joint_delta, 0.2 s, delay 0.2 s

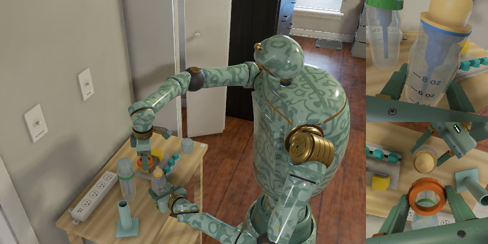R joints 109 -8 -98 45 -113 109 -161, 585 38 209, 3 -2 -100, 3 100 -2, 58. L joints 38 33 -50 94 -93 28 -61, 548 37 56, 46 -85 -25, -88 -47 0, 56. Torso joints 284. Base. Camera 534 994 1066, -8 -80 -59, -99 11 -3

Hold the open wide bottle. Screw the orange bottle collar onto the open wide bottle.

R490523523562474501542497 L500499500500500500500496 B500500500
